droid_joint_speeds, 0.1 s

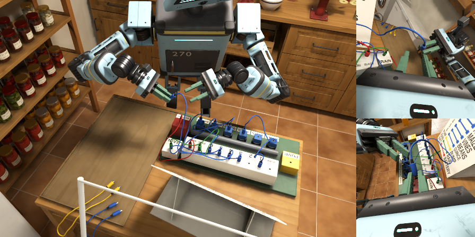R joints 87 52 -45 120 -84 59 -12, 486 -109 255, 28 81 -52, 95 -32 1, 13. L joints 74 28 -41 124 -117 53 37, 480 -24 263, 37 -90 -25, -74 -45 50, 34. Torso joints 419. Base. Camera 1311 -75 1023, -68 0 -73, 0 100 1

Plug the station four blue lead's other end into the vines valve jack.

[0.00, 0.00, 0.00, 0.00, 0.00, 0.00, 0.00, 1.00, -0.07, -0.10, -0.02, 0.03, -0.07, -0.08, 0.07, 0.69, 0.000, 0.000, 0.000, 0.00]
